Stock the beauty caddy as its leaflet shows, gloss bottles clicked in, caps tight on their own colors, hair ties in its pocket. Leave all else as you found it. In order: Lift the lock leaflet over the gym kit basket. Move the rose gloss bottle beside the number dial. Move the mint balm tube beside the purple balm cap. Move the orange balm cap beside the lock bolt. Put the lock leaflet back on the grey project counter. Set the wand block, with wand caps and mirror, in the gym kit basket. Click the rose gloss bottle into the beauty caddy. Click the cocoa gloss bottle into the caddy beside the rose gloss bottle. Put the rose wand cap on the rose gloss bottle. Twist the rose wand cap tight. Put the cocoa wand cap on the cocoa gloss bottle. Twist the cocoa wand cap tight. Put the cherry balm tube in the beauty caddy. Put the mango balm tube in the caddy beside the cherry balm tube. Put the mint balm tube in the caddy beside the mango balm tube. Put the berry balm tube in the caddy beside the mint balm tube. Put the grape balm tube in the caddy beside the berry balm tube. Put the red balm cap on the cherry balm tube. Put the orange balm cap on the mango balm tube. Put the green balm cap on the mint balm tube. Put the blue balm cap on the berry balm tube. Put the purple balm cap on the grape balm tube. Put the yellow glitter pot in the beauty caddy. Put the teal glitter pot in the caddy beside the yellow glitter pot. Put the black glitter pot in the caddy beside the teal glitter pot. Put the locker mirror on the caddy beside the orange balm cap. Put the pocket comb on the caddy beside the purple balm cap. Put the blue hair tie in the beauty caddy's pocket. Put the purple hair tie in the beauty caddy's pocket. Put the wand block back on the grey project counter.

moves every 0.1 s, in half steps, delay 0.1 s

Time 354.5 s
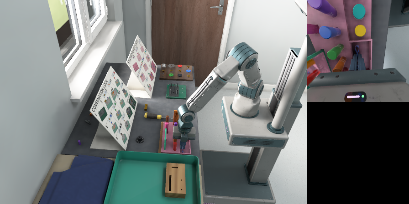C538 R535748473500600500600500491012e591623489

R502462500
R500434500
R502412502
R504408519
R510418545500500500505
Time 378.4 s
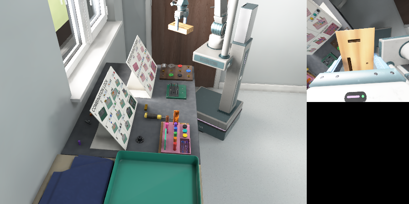C538 R547672690500600500561500579088e619602741

B547505567
B545504564
B542504557
R500498502 B539503553
R500498502 B536503548
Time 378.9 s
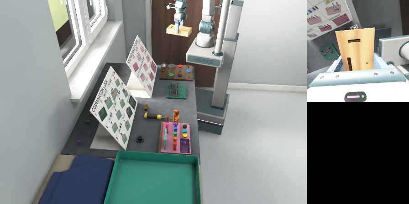C538 R543672677500600500538500593088e600602746

B533502542
B530502537
B526501531
B522501526
B518501520
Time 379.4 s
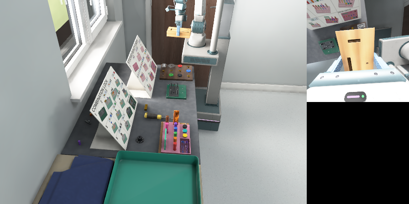C538 R542672669500600500521500598088e585602746

R500496502 B515501517
B511501512
B507501508
hold
hold
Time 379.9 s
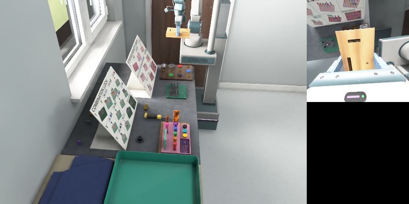C538 R541672667500600500516500599088e579602746

hold
hold
hold
B502500500
B509500500
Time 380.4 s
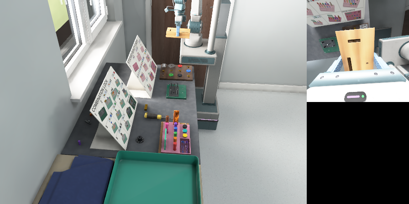C538 R541672667500600500516500599088e579602746

B521500499
B533500497
B543499492
B551499493
B558499495
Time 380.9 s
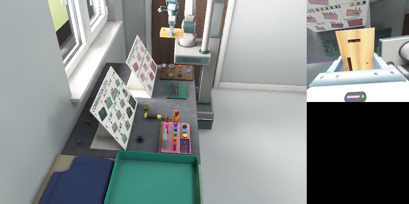C538 R524672668500600500515500599088e561602747

B564498497
B567498497
B568498499
B567498501
B564498503
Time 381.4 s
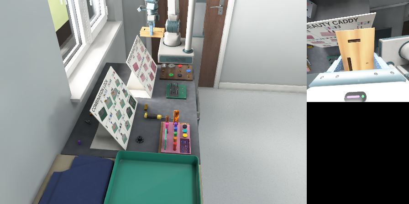C538 R493672671500600500515500599088e533602750

B559499504
B551499505
B543499504
B533499503
B522499503
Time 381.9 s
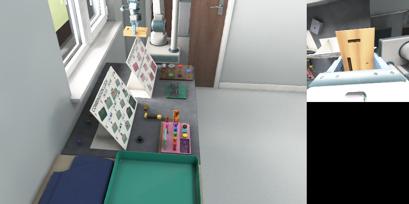C538 R465672674500600500515500599088e504602753

B510499503
hold
hold
hold
hold
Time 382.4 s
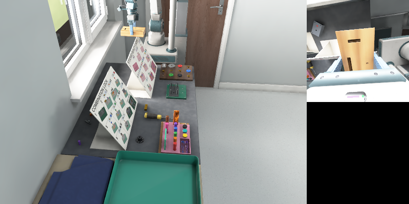C538 R462672674500600500514500599088e498602753

hold
R492498498500488500500 B500500500
R484498497500474500500
R473498493500464500500
R467498492500458500500
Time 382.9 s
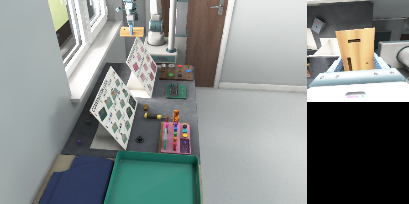C538 R459672673500600500497500600088e497603751

R463500491500456502500
R463500491500456502500
R465500493500452502500
R467500494500448500500
R471500494500454500500
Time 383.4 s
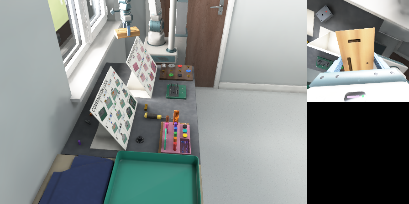C538 R450672670500600500455500589088e494604746

R478502498500460500500
R480504498500456502500
R478504498500450502500
R478510496500448500500
R481516494500450500500
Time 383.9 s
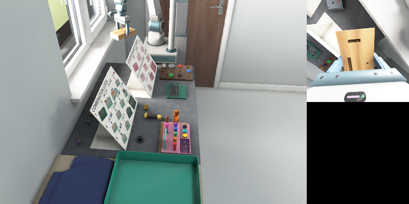C538 R444674669500600500422500562088e490606744

R483520495500458500500
R485526493500468500500
R482550488500474500500
R479574482500476502500
R478588477500480502500e482520458
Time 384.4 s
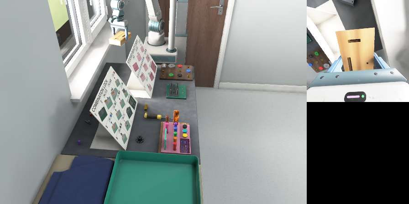C538 R439683667500600500407500537088e487607740

R478592477500486500500e480524453
R478592477500490500500
R477592479500492500500
R479590480500494500500
R481590480500496500500
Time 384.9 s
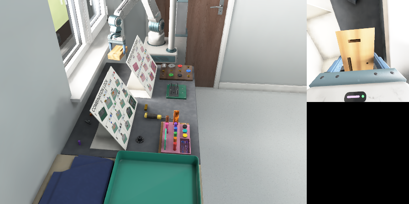C538 R433709661500600501403500526088e481614728

R481588480500496502500
R481584480
R483576482498498500500
R487566485
R492550490
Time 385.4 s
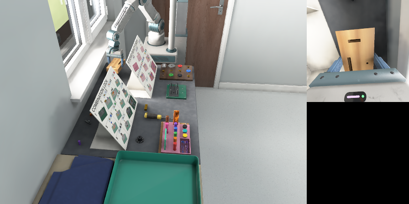C538 R428733655500600500403500523088e471626716

R497538495
R500536500
R500538502
R500530500e499516484
R500518500
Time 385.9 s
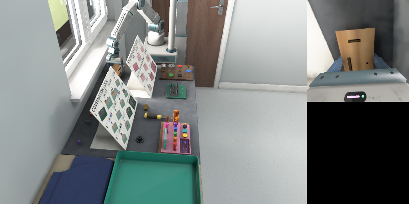C538 R428744655500600500403500523088e469631711

R502512500
R502514502
R500514500
R500510500500498500500
R500504500
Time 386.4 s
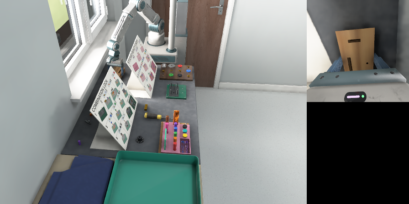C538 R428747655500600500403500523088e469633710

hold
hold
R500500500498500502500
R500502500498500502522
hold
R500500500
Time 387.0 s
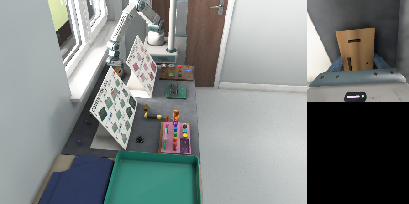C538 R428748655501600501403500523105e468633710

hold
R500496500
R500486500
R500470502
R500452502
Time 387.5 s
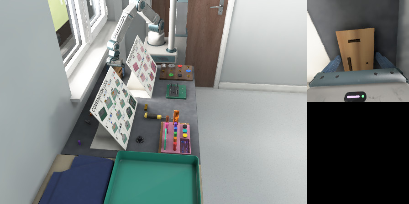C538 R428746655500600500403500523110e469632711

R500442500
R500438500
R500436500
R500436500
R500438502
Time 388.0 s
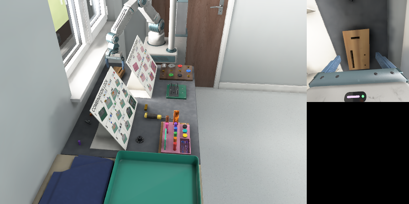C538 R428732655500600500403500522110e472626715

R500448500
R500462500
R502482500
R500494500
hold
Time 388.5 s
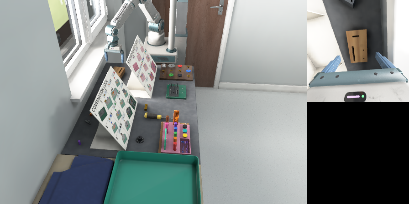C538 R428720655500600500403500523110e474622719

hold
hold
hold
hold
hold
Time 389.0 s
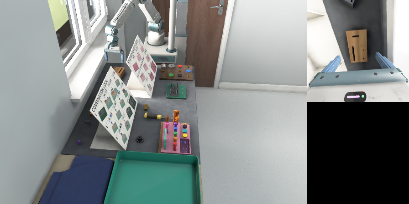C538 R428720655500600500403500523110e474622719

hold
hold
hold
hold
hold
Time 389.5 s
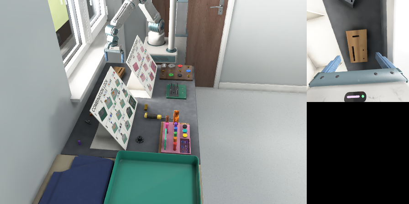C538 R428720655500600500403500523110e474622719

done
